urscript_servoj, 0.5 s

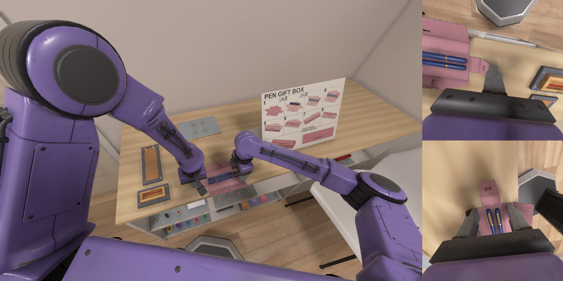R joints 67 32 96 104 -76 -107 -9, 444 -67 793, 0 0 -100, -91 -42 0, 62. L joints 141 -8 22 126 -22 -20 78, 362 114 802, 0 1 -100, -42 91 1, 0. Torso joints 703. Base. Head 8 52. Camera 123 11 1412, 61 8 -79, 14 -99 0
servoj([1.1742, 0.5585, 1.6718, 1.8179, -1.3265, -1.8734, -0.1548]) # right
rq_move(87) # right
servoj([2.4603, -0.1450, 0.3805, 2.1918, -0.3822, -0.3508, 1.3548]) # left
rq_move(255) # left
set_torso([0.703])
set_base([0.000, 0.000, 0.0000])
set_head([0.1389, 0.9074])

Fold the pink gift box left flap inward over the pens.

servoj([1.1624, 0.5566, 1.6691, 1.8116, -1.3404, -1.8623, -0.1667]) # right
servoj([2.4555, -0.1597, 0.4295, 2.1248, -0.3348, -0.4213, 1.3800]) # left
set_base([0.000, 0.000, -0.0004])
